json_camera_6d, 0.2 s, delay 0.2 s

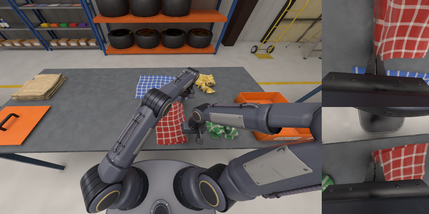R 151 161 609, -9 61 78, -100 -4 -9, 2. L 146 -40 764, -9 61 79, -100 -4 -8, 2. Base. Head 0 52. Camera 1459, 0 -61 -79
{"right": {"position": [0.151, 0.161, 0.609], "rotation": [0.019, 0.788, -0.615, -0.995, -0.043, -0.087], "gripper": 0.002}, "left": {"position": [0.146, -0.040, 0.764], "rotation": [0.021, 0.790, -0.613, -0.996, -0.038, -0.084], "gripper": 0.002}, "base": [0.000, 0.000, 0.000], "head": [0.000, 0.909]}

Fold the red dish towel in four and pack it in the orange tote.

{"right": {"position": [0.183, 0.178, 0.631], "rotation": [0.019, 0.788, -0.616, -0.991, -0.066, -0.114], "gripper": 0.001}, "left": {"position": [0.177, -0.023, 0.787], "rotation": [0.021, 0.788, -0.615, -0.992, -0.059, -0.110], "gripper": 0.000}, "base": [0.000, 0.000, 0.000], "head": [0.000, 0.908]}
